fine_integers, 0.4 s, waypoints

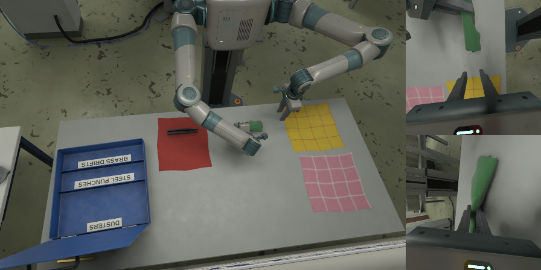R 506 -17 908, -74 1 -68, 68 0 -74, 15. L 514 188 1013, 0 0 -100, -100 0 0, 38. Base. Camera 1103 -310 2045, -45 9 -89, 12 99 4
50553,-1721,90812,-17319,-17291,7544,1498,51402,18838,101258,-22185,22203,4,3831,0,0,0

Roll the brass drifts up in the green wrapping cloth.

50560,-1877,90876,-17266,-17292,7604,741,51348,18775,101247,-22176,22200,16,3831,-4,-4,0
